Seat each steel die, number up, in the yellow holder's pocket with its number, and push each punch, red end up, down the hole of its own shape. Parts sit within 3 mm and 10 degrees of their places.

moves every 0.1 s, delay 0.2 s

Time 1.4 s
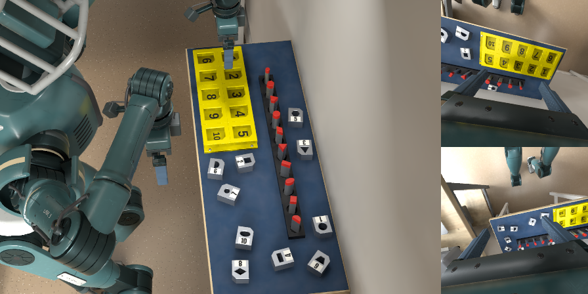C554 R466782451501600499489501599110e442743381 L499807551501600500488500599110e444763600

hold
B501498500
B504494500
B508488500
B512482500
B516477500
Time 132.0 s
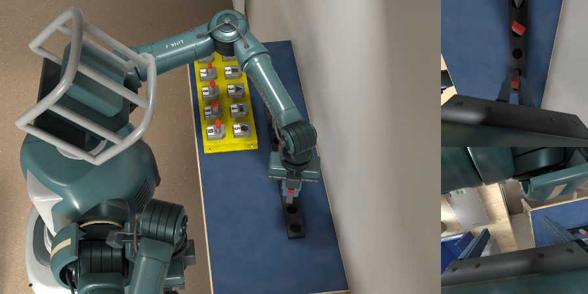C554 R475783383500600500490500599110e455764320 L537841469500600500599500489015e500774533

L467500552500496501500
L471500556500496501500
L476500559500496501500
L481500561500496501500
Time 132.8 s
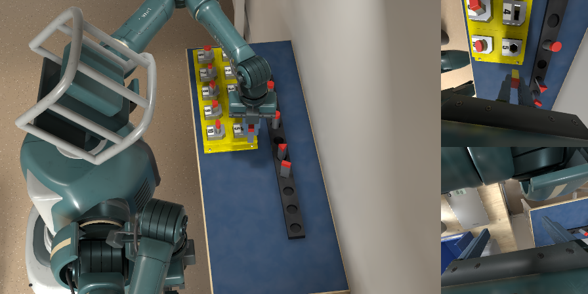C554 R475783383500600500490500599110e455764320 L514840514501600500600499499015e468775572

L492500561501496500500e455508516
L492499562501496499500e460511511
L491500562501496500500e463511508
L492500559500497500500
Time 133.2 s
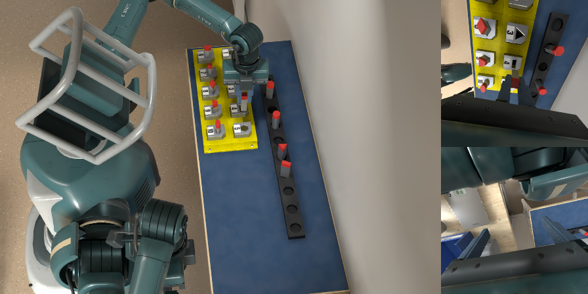C554 R475782383500600500490500599110e455764320 L510840540500600499600500505015e448779581

L493501555500497500500
L494502546
L495503534501499500500
L498503518
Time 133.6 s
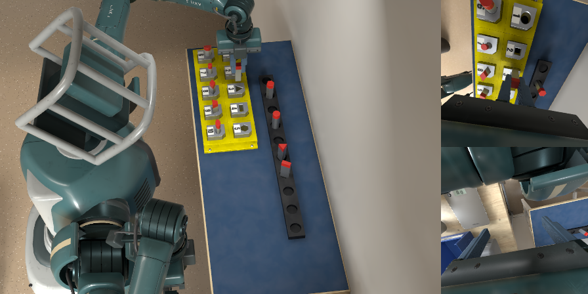C554 R475782383500600500490500599110e455764320 L506840569500600499599500511015e432784584

L500502506
L501501500
hold
hold
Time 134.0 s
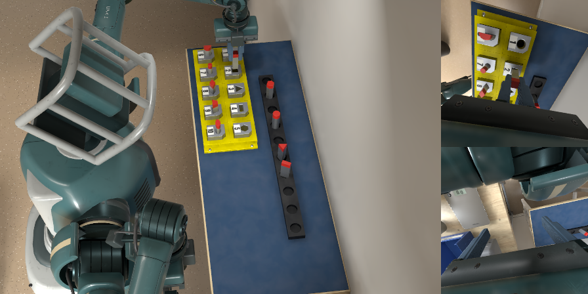C554 R475782383500600500490500599110e455764320 L505841576500600500599500511015e431785584

hold
L499502499
L499505499501500500500
L499507499
L500507500
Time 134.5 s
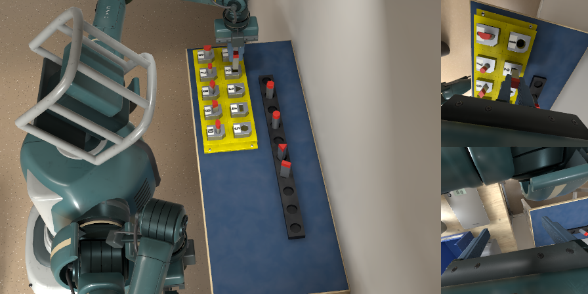C554 R475783383500600500490500599110e455764320 L505842575500600500599500511015e431785584

L500508500
L500509500
L500510500
L500510500
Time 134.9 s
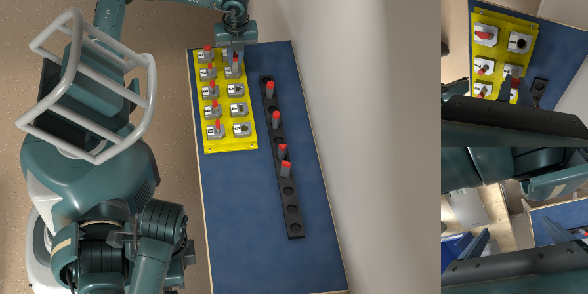C554 R475783383500600500490500599110e455764320 L505845575500600501599500511015e431785584

L499509500
L500507500
L500504500
hold
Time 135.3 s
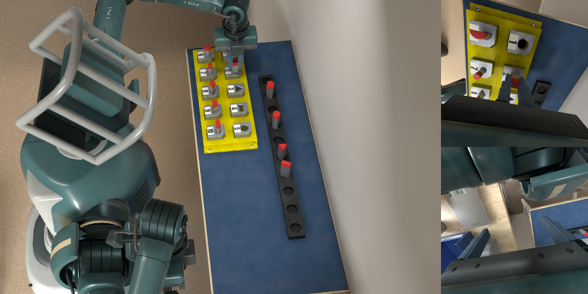C554 R475783383500600500490500599110e455764320 L505850575500600501599500511015e431786584

hold
L500502500500500500510
hold
hold
hold
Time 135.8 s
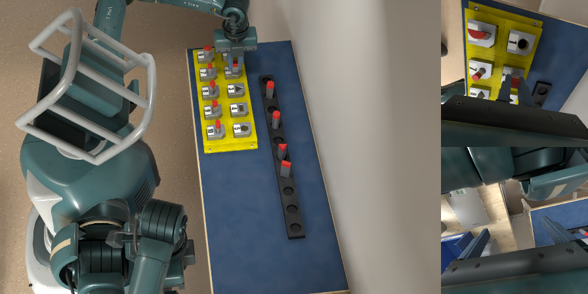C554 R475783383500600500490500599110e455764320 L505850575500600501599500511020e431786584

L500494500
L500485500
L500478499
L501477499
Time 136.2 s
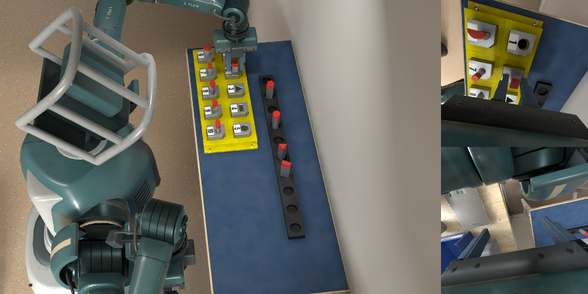C554 R475783383500600500490500599110e455764320 L505850575500600501599500511025e431786584

L505482496500501500503
L512489491500504500500
L521495483500508500506
L530498476500514500500e534487495
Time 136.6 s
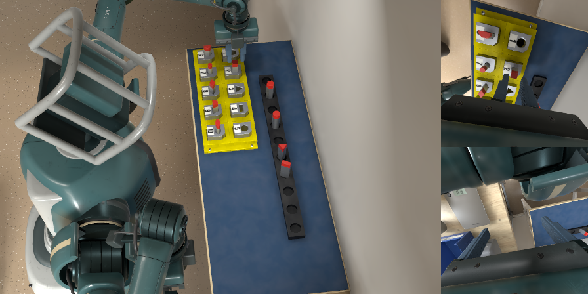C554 R475782383500600500490500599110e455764320 L505841574500600501599500511026e431785584

L535499473499517500500e541485492
L536499472499518500500
L531503475500515500500
L524506481500510500500
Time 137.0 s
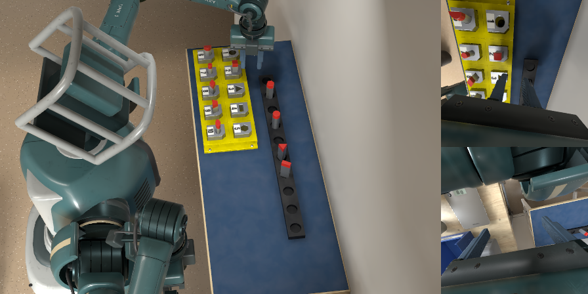C554 R475782383501600500490501599110e455764320 L518839565500600500600500492032e445780582

L515506488500505500500
L506504495
hold
hold
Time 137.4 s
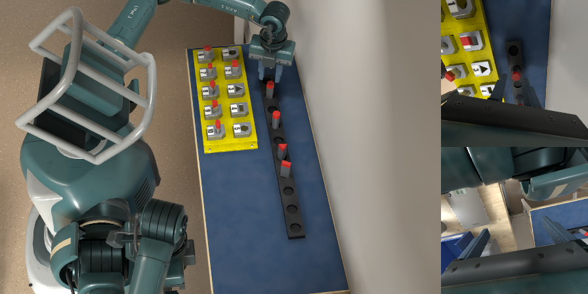C554 R475783383500600500490500599110e455764320 L528841556499600500597501476032e457778578

hold
hold
L501506500500502500500
L501512500500503500500
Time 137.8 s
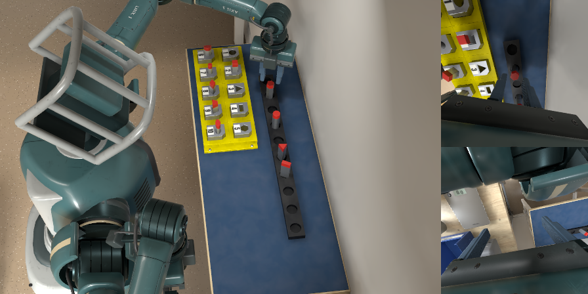C554 R475783383500600500490500599110e455764320 L528842556500600500597500476032e458778578

L500517500
L500517500
L500514500
L500509500499500500477
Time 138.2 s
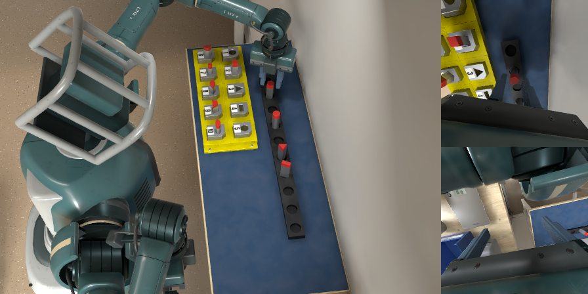C554 R475783383500600500490500599110e455764320 L529847556500600500596500473032e458780577

L500505500
hold
hold
hold
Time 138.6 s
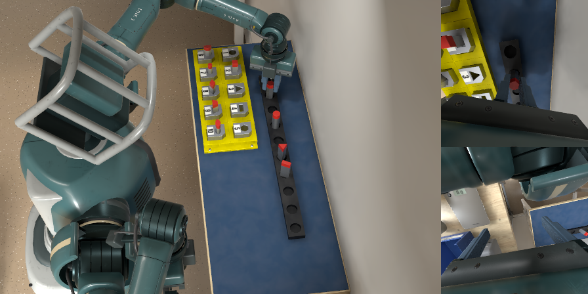C554 R475783383500600500490500599110e455764320 L529851556500600500596500473017e459781577

hold
L500498499
L500489499
L499479499
L496477493501498500500
L491481484501496500500
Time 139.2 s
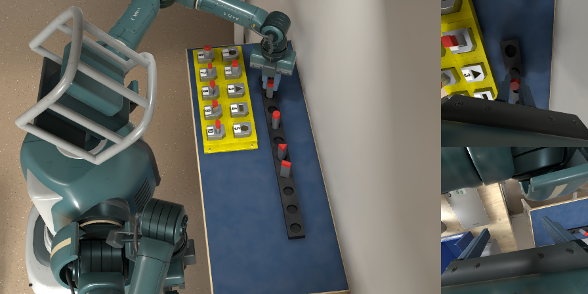C554 R475783383500600500490500599110e455764320 L529848556500600500596500473017e458781577

L483487471500490500500
L476491459499484500500e495493501
L472496451500481500500
L471499450500480501500
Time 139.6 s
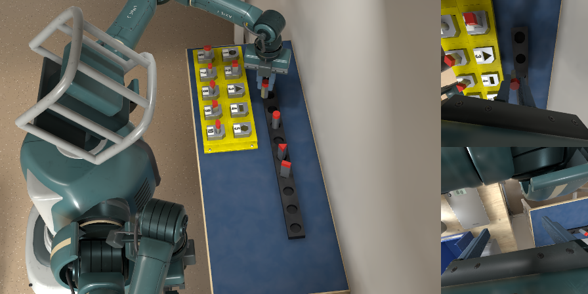C554 R475782383500600500490501599110e455764320 L522840544500600500599500488017e456778578

L475502457500484501500
L482504468499490501500
L490505482499495500500
L497503494
